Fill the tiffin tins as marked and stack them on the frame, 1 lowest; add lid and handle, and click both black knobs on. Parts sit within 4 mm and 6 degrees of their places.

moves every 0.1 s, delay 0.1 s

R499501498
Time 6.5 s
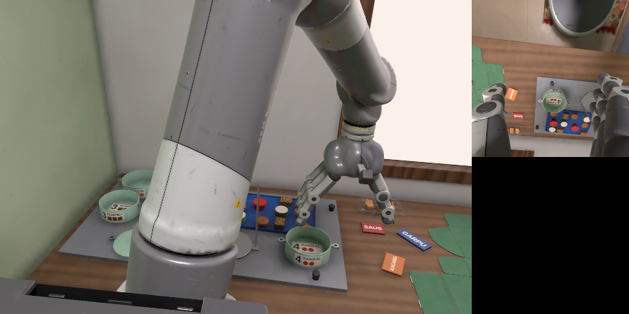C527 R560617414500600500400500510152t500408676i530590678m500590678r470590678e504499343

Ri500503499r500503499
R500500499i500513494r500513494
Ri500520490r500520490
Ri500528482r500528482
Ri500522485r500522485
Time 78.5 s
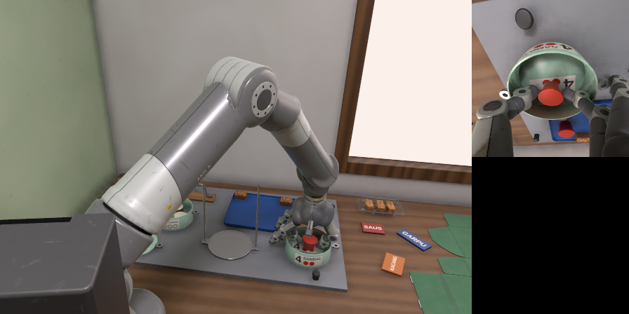C527 R558683470507598519406500533045t500465676i530606671m500533678r470605671e504549400

hold
R500500499
hold
Rm500502500
Rt500499500
hold
R500498499t500496500i500503498m500504500r500504498
R500487499i500511493m500505500r500511493
R499474502t500496500i500514490m500505500r500514490
R497467514502499499500t500499500i500513490m500501500r500513490
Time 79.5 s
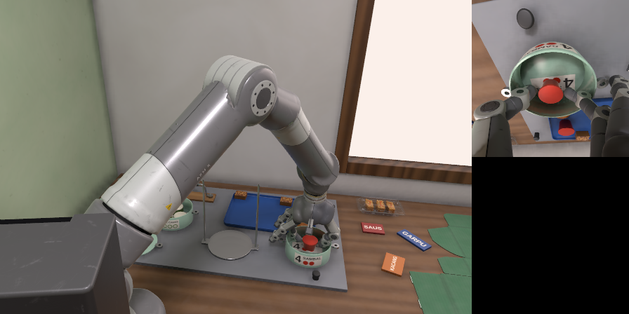C527 R558678471507598520406500533053t500461676i530612667m500537678r470611667e502545398

R495469530504498498500i500506495m500499500r500510492
R493480543505498499500i500503497
R492490552505498499500i500503497r500504497
R492497555505498498500i500505496
R491501556505497498500i500510491
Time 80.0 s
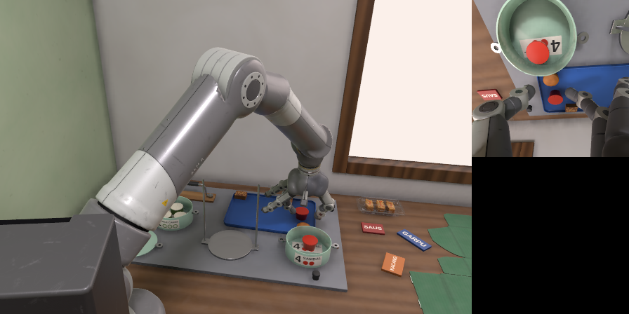C527 R555667492508596527405500530054t500460676i530616664m500537678r470625657e499548405

R491505555506497498500i500510491
R492509554506497498500i500505496
R493512550506498498500i500505496
R493514544506498498500i500503497
R494516533i500501499
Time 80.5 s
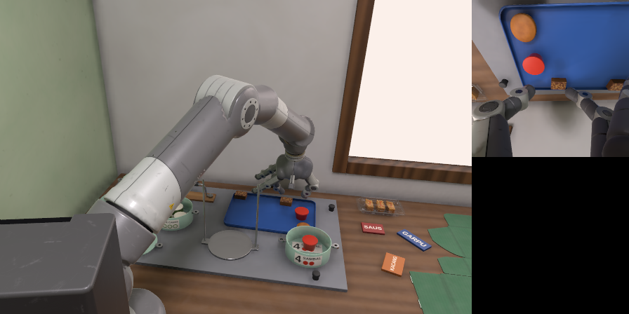C527 R549671525509593537403500525054t500460676i530624657m500537678r470625657e498566418

R496515521503499499500i500501499
R499510510
hold
R500500498
hold
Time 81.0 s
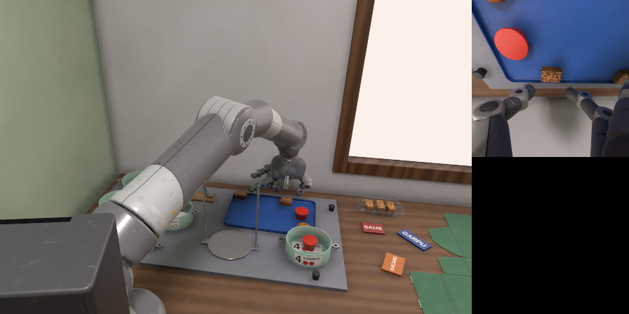C527 R548675531509592539403500524054t500460676i530623658m500537678r470625657e497573422

R500500498501500500500
hold
R499507498t500501500i500501499m500499500
R498520498i500500499r500499501
R499527499i500501499r500499500
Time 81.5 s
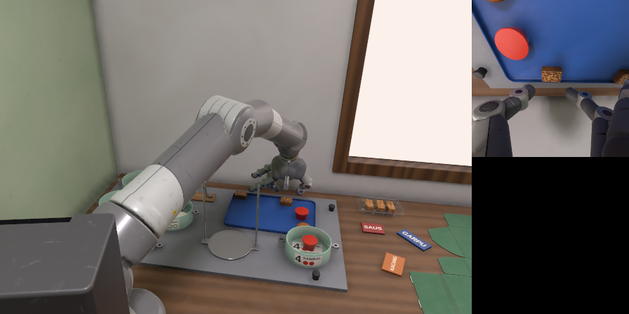C527 R548679531509591540403500524053t500461676i530622659m500537678r470625657e498574422

R500523498t500501500i500501499m500499500r500499501
R500513498t500502500i500504496m500498500r500501499
R499505498t500501500i500503497m500499500r500502498
Rt500501500i500502498m500499500r500501499
Rt500501500m500499500
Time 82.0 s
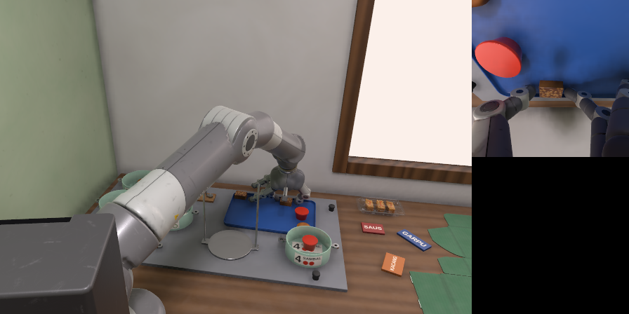C527 R548686531510591540403500524050t500462676i530619662m500535678r470621660e499578423

R500501498r500501499
hold
Rt500502500m500499500
Ri500503497
Rr500502498
Ri500503497m500499500
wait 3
Rt500502500i500505496
hold
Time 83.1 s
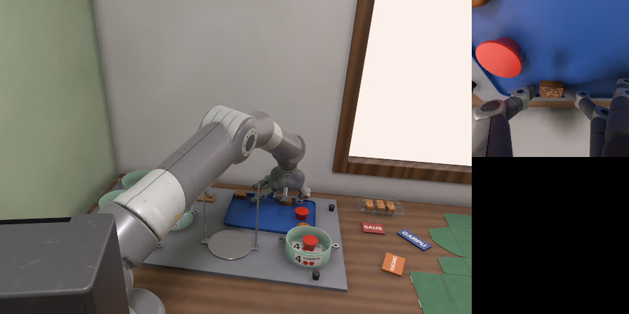C527 R548686531510591540403500524047t500463676i530618663m500534678r470618663e499578423

hold
Rm500499500
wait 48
Rr500505496
Ri500501499
R499498499t500499500i500502498m500501500
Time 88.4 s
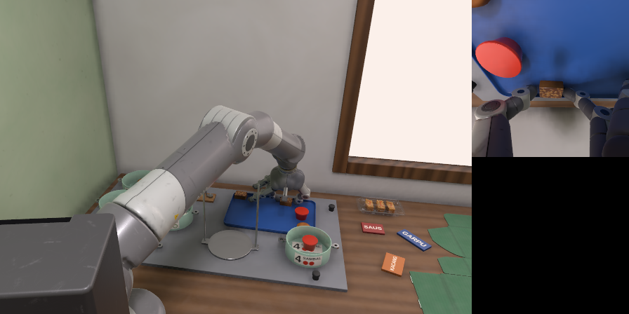C527 R548686531510591540403500524046t500464676i530622659m500533678r470620661e499578423

R499491499i500503497m500502500r500505496
R500484498
R500483497i500504496
R500487498r500501499e493503505
R500493499i500504496
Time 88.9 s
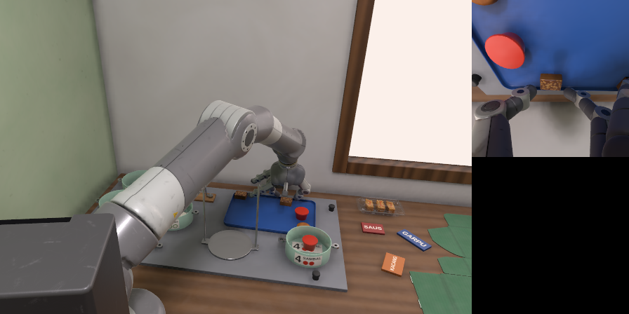C527 R548679531510591540403500524048t500463676i530622660m500534678r470625657e497574422

Ri500503497
hold
hold
hold
Ri500503497
hold
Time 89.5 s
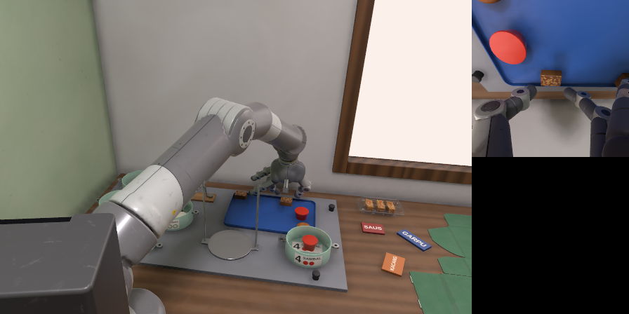C527 R548678531509591540403500524048t500463676i530620661m500535678r470625657e497574422

R499501497
Ri500503497
hold
R500499499i500503497
R500500499i500503497
R500507498i500506495
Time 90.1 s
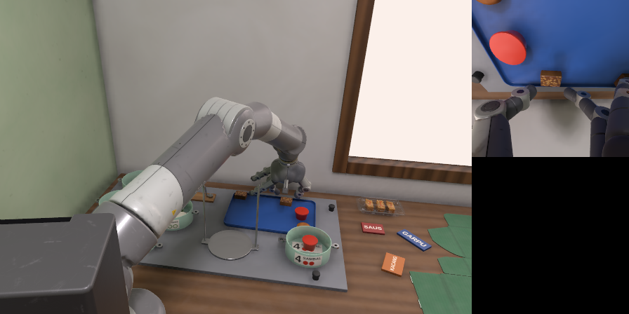C527 R548678531509591540403500524048t500463676i530618663m500535678r470625657e497574422

R500516498
R500519499
R499515499
R499508498
hold
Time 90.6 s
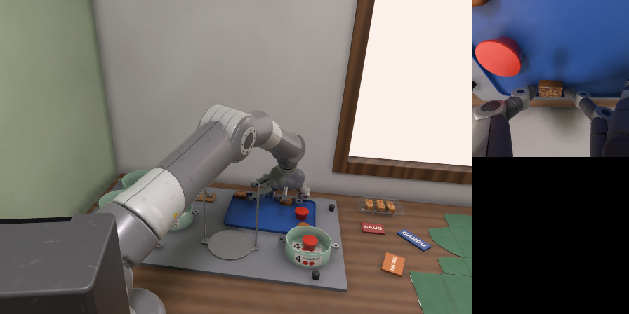C527 R548686531510591540403500524048t500463676i530624657m500535678r470625657e498578423

hold
Rt500506500m500495500
Rt500508500m500492500
Rt500501500i500499500m500499500r500498501
Rt500501500i500499501m500499500r500497502
Rt500501500i500499501m500499500r500497502
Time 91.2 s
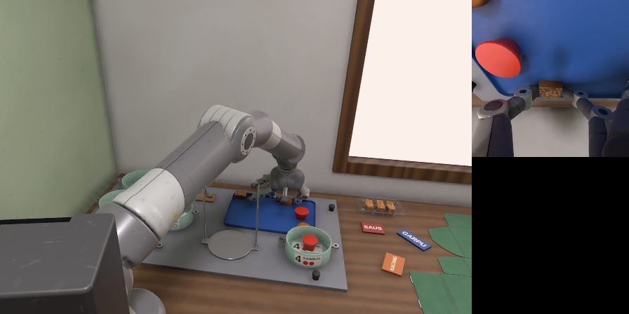C527 R548686531510591540403500524041t500467676i530623658m500531678r470622658e498578423

Rt500502500i500498502r500498502
Ri500498501
hold
Ri500499500
Ri500499501
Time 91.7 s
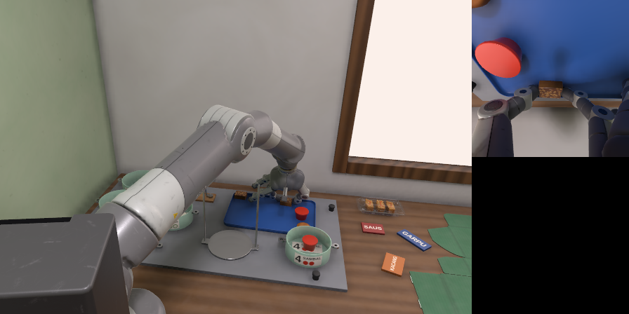C527 R548686531510591540403500524038t500468676i530621660m500529678r470621660e498578423

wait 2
R499490498
R496478498500501500500
R481472497499504501500
R463476496497507502500t500501500m500499500
R448483496496510502500
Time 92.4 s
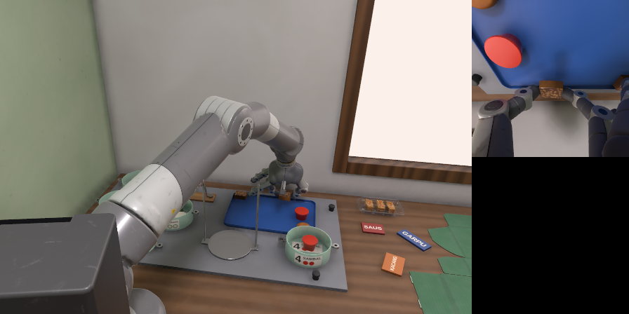C527 R542677530510592538404499528038t500469676i530620661m500529678r470620660e491567423

R440488494496512503500
R437490493496512503500
R438491493495512503500t500501500
R437493494495512504500m500498500
R437494494496512504500
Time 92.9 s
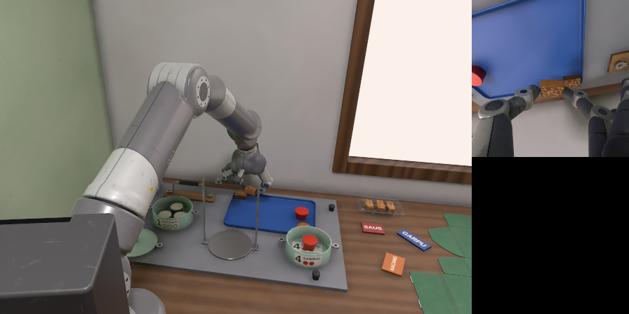C527 R510670526513595529412497548037t500469676i530620661m500529678r470621660e468553425

R438494494496513504500e455499509
R437495494496513504500t500502500
R437496494496512504500
R438497493497512504500
R439497494497512505500
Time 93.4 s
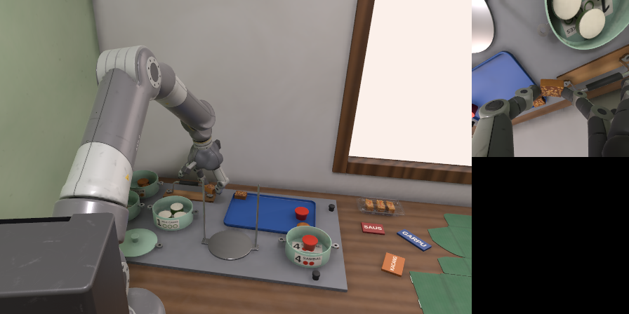C527 R472667522511598519429495570035t500470676i530620661m500528678r470621660e445548424

R438498494497512505500m500498499
R439498494498512505500
R438499493498512505500
R439500493498512505500
R438502493498512505500
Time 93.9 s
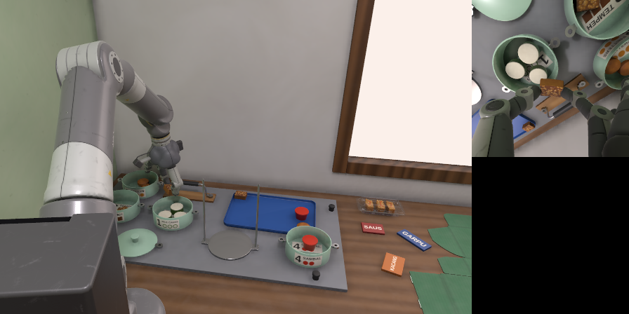C527 R441666519507599513446492584034t500470676i530620661m500528678r470621660e429547421

R439503493499512505500e471515503
R439503493499512506500e471516502
R441503494499511506500
R447504494500510505500
R459506494500509504500
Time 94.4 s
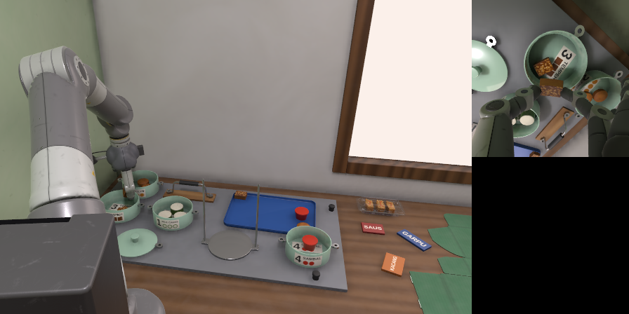C527 R408668515500599510467490594034t500470676i530620661m500528678r470621660e414551418

R471506496500506503500
R486505498
R496502498
R500500498
hold
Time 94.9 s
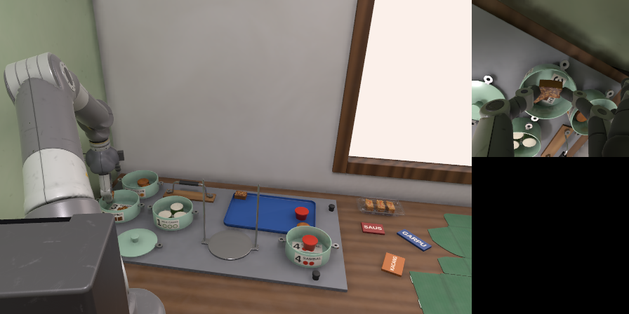C527 R397670513497599510475490596034t500470676i530620661m500528678r470621660e411552418

hold
hold
R501500499
R501500499500501500500
R501500499
hold
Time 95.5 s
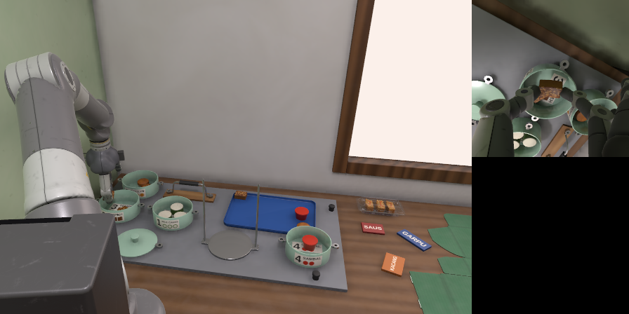C527 R397670514497599510475490596034t500470676i530620661m500528678r470621660e411552418

hold
R500512499
R500524498
R500525498
R500518499501500500500
R500509499t500500499i500501499m500501500r500501499
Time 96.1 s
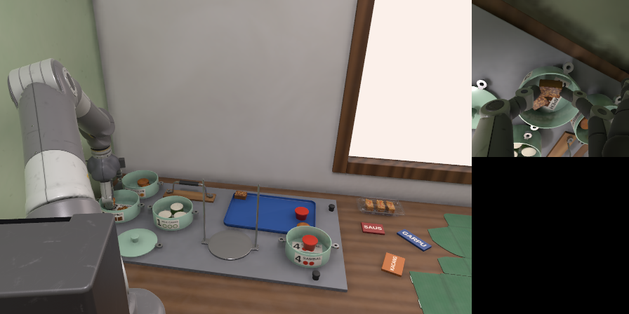C527 R397679514497600510475490596034t500470676i530620661m500528678r470621660e410557421

Rt500497500i500503497m500503501r500503498
Rt500495500i500504496m500505500r500504497
Rt500495500i500504497m500504500r500503497
Rt500495500
Rt500496500
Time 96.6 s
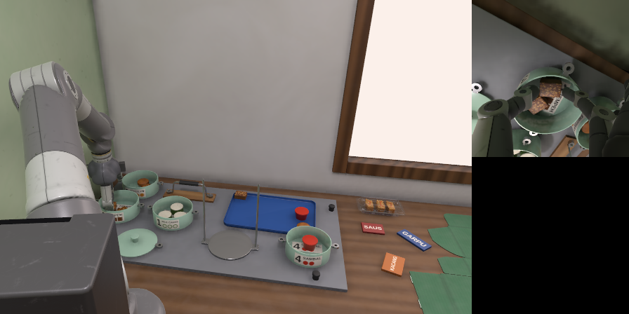C527 R397680514497599510475489596043t500467676i530625657m500532678r470623658e410557421

Rr500505496
Rt500497500r500505496
hold
Rt500498500
hold
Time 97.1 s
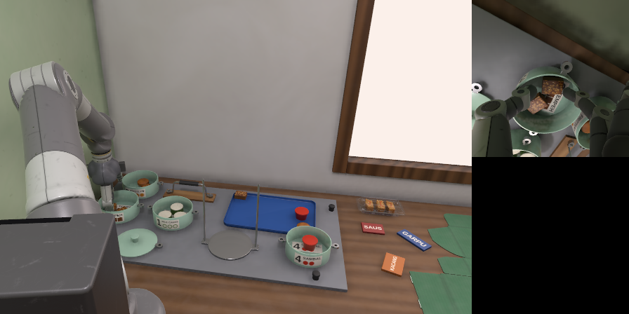C527 R397680514497599510475489596046t500464676i530625657m500533678r470625657e410557421

Rt500499500
R501498498t500496500m500504500
R503486498500501500500t500495500m500505500
R508474498500504500500t500496500m500504500
R526475498500510501500t500499500m500501500
R545485498499517502500t500501500
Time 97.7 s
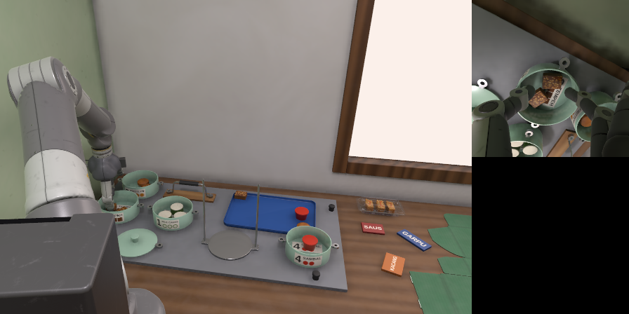C527 R402672513498599511483489598054t500460676i530625657m500537678r470625657e412552419

R559494498498521502500
R564498497498522503500
R565500496499523503500
R566501497500523502500e522508512
R565501497500523502500e522511514
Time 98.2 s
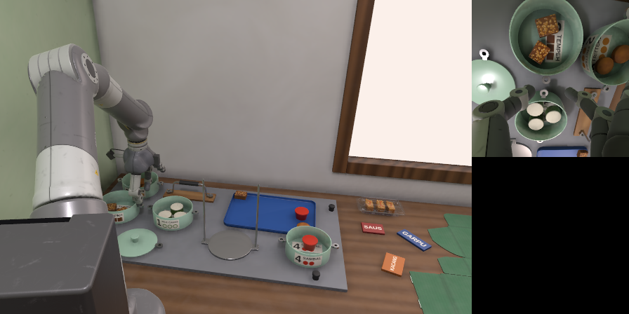C527 R437670513497600509525492596053t500461676i530625657m500537678r470625657e425548421

R565501496500523503500e525512514
R566501496500523503500
R566501496500523502500
R565501496501523502500
R565501497501523503500
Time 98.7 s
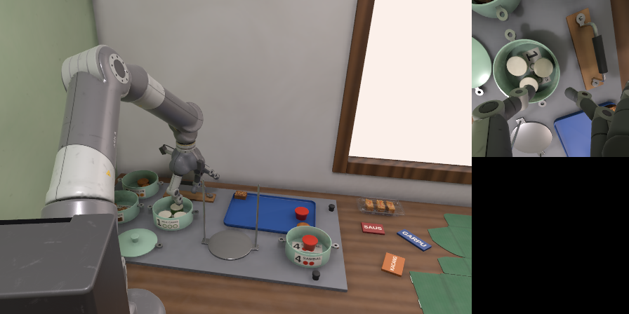C527 R469670513496599510562494579053t500461676i530625657m500537678r470625657e440551425

R565501496501523503500
R564502496501523502500
R565501496502523501500
R565501496503522502500
R565501496503523502500
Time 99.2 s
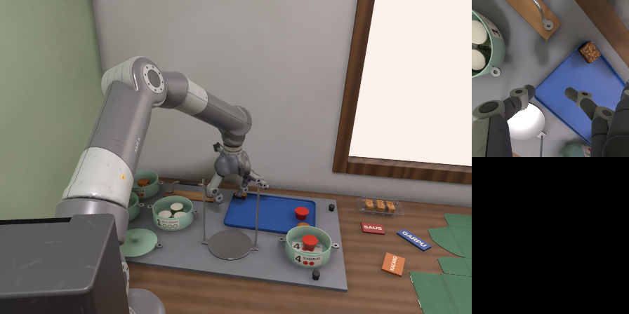C527 R509671513497599514591497540053t500461676i530625657m500537678r470625657e457558430

R564500497502523501500
R564501496502523501500e533534509
R564501496503522501500e535536506
R562501496503521501500
R557502496503520500500
